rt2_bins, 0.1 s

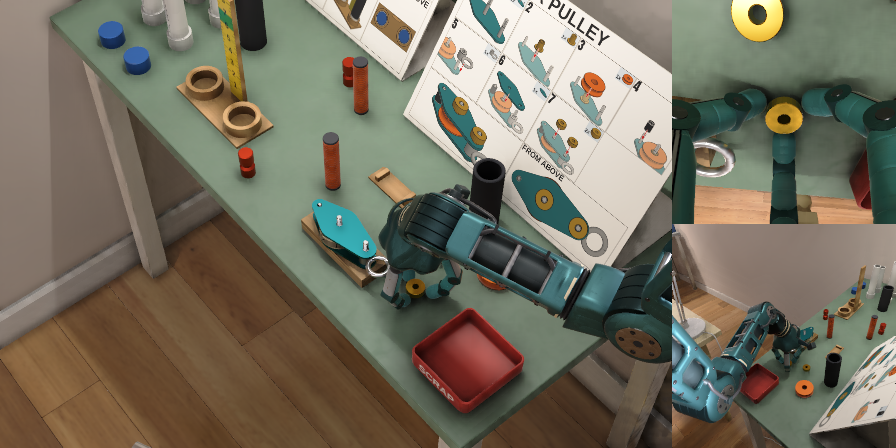R 466 62 14, -1 0 -100, -89 45 0, 30, tips 0 -24 151, 21 12 152, -19 11 151. Base. Camera -105 724 1316, 45 -41 -80, -70 -71 -3

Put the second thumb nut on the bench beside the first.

0 128 128 128 128 128 128 191 128 127 128 129 128 128 127 129 128 128 128 128
